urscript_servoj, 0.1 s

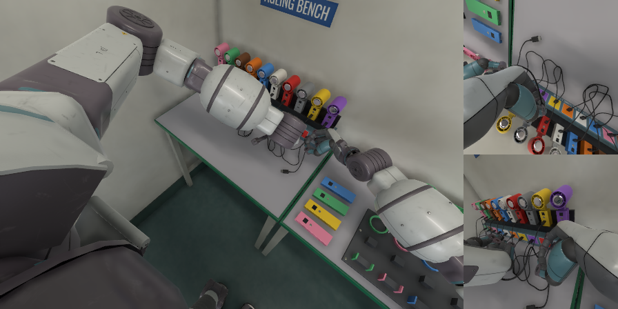R joints 51 36 -65 97 46 -32 65, 677 55 104, -8 70 -71, 99 11 0, 0, tips 25 47 133, 30 63 135, 9 56 78. L joints 89 41 -112 114 21 -71 -25, 678 179 150, 77 56 -30, -15 62 77, 0, tips 21 -46 153, 26 -67 155, 9 -55 79. Torso joints 554. Base. Camera 108 39 743, 47 31 -82, 54 -84 0
servoj([0.8890, 0.6209, -1.1271, 1.6900, 0.8026, -0.5598, 1.1426]) # right
rq_move(255) # right
set_thumb([0.025, 0.047, 0.133]) # right
set_index([0.030, 0.063, 0.135]) # right
set_middle([0.009, 0.056, 0.078]) # right
servoj([1.5582, 0.7167, -1.9558, 1.9816, 0.3662, -1.2306, -0.4356]) # left
rq_move(255) # left
set_thumb([0.021, -0.046, 0.153]) # left
set_index([0.026, -0.067, 0.155]) # left
set_middle([0.009, -0.055, 0.079]) # left
set_torso([0.554])
set_base([0.000, 0.000, 0.0000])

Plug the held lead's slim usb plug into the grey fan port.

servoj([0.8937, 0.6104, -1.1294, 1.6696, 0.8037, -0.5547, 1.1365]) # right
rq_move(254) # right
set_thumb([0.026, 0.057, 0.128]) # right
set_index([0.030, 0.054, 0.129]) # right
servoj([1.6146, 0.6711, -2.0689, 1.9366, 0.3341, -1.1775, -0.6802]) # left
set_thumb([0.024, -0.061, 0.148]) # left
set_index([0.028, -0.052, 0.149]) # left
set_base([0.000, 0.000, 0.0002])
